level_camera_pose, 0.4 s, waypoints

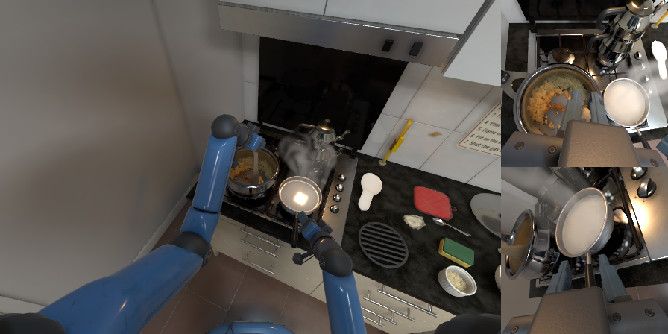R 197 710 356, -8 57 82, 76 56 -32, 42. L 31 546 567, 43 74 52, 77 0 -64, 14. Base. Head 0 50. Camera 911, 0 77 64, 100 0 0
R549678339492557582576556468042 L508636392543574552577500436014 B500500500 E500500

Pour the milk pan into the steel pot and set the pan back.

L518636399543574552577500436000 E501500
